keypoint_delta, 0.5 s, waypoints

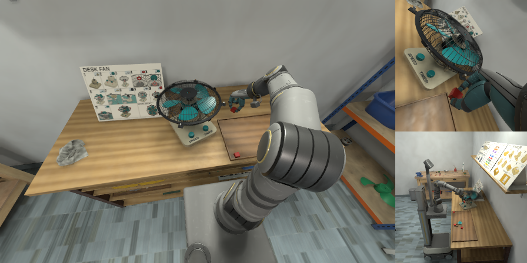R 169 417 452, 0 100 1, -70 -1 71, 9, tips 13 24 104, 13 54 105, 5 38 53. Base. Head -9 53. Camera 606, 0 79 61, 100 0 0

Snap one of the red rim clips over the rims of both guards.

R479464512488500503514499499t501512496i501488497m500500500 B500500500
